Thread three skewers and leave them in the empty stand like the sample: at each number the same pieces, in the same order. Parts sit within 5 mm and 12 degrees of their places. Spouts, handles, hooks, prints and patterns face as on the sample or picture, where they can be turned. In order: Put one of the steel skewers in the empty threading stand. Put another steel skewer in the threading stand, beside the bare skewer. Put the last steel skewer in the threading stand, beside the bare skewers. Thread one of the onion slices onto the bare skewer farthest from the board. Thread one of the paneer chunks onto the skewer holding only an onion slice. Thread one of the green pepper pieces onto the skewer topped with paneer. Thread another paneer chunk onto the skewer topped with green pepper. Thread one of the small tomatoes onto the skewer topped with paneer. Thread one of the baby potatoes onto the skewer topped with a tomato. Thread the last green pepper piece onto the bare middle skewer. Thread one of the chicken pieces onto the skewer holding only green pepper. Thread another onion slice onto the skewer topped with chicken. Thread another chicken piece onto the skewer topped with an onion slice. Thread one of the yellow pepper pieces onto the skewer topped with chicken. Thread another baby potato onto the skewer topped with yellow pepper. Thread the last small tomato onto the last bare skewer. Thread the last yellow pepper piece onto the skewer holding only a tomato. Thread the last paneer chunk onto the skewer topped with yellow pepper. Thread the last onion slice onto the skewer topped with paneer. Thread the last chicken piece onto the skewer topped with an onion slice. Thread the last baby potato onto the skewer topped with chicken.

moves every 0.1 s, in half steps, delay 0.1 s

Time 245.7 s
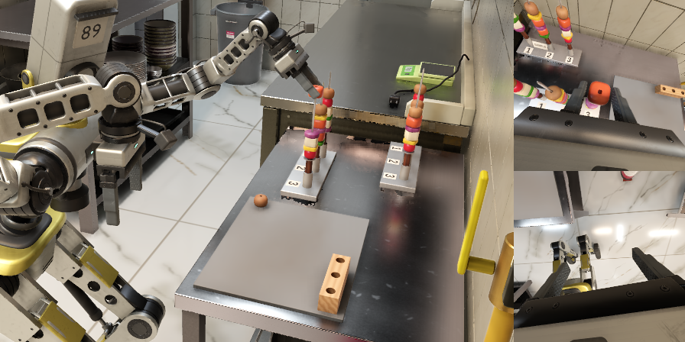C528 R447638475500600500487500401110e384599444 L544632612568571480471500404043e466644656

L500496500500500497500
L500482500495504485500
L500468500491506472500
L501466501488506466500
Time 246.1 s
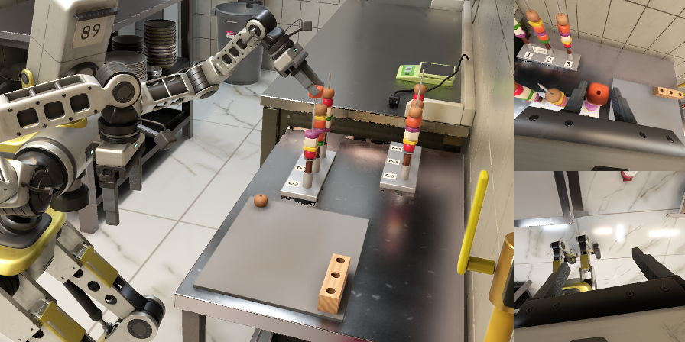C528 R447638474500600500487500401110e384599444 L544630612572565477469500405043e465644657

L503472500489506465492
L504482498489506465500
L503492497486506465500
L503498497486508465492
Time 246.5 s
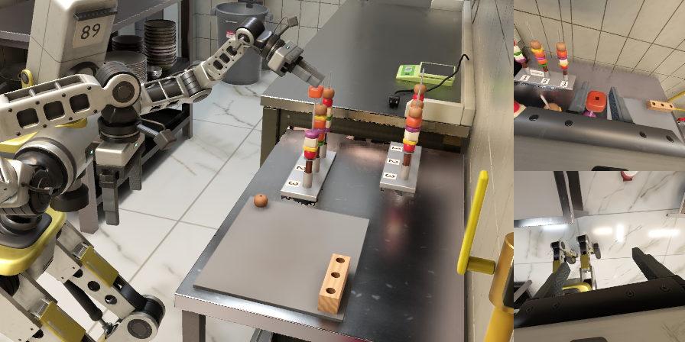C528 R447638475500600500487500401110e384599444 L544625612585543469466500406035e459649663

L501498499488508466500e454526534
L500500500488506466492
L499502501486506468500
L499508499491504480497
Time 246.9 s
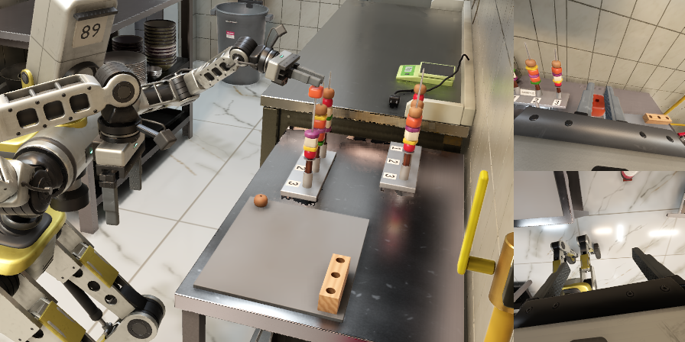C528 R447638475500600500487500401110e384598444 L545625611591517462461500408019e450655670

L499512499497502492500
L501516499
L506522500
L508538500
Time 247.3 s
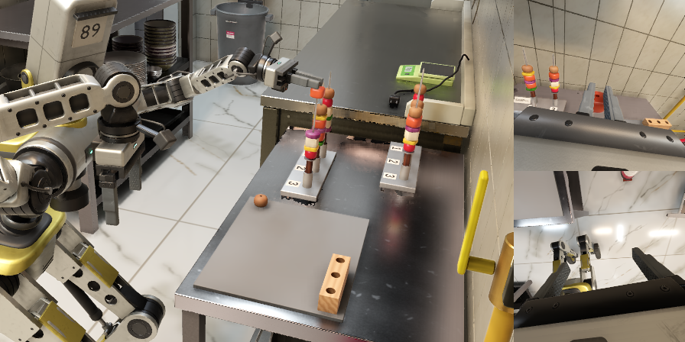C528 R447638474500600500487500401110e384598444 L544626611591509460460501409016e446658673

L510556498
L510582501
L510602501
L510608501
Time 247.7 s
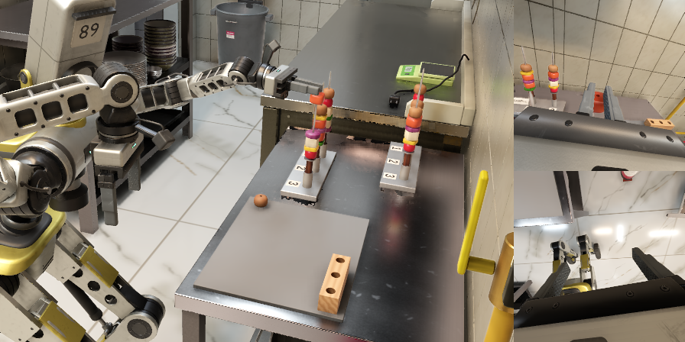C528 R447638474500600500487500401110e384598444 L544632611591505460459501409016e444660674

L508608500
L508608500
L510606501
L508594500
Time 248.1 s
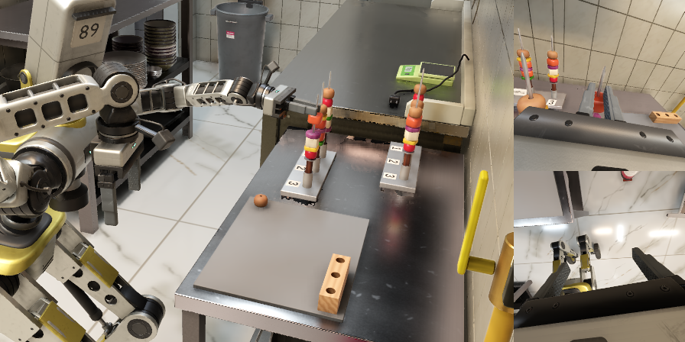C528 R447638474500600500487500401110e384599444 L544645611591505459459501409016e440664675

L507578501
L507558501
hold
hold
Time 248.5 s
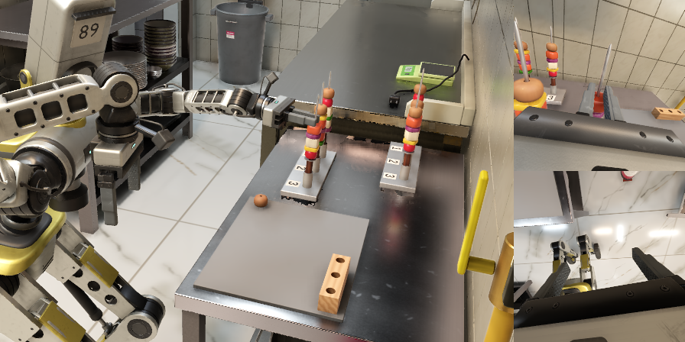C528 R447638474500600500487500401110e384598444 L544651611591504459459501409016e438667675

L503522503e500480506
L497498503503498514530
L496494504
L496494502
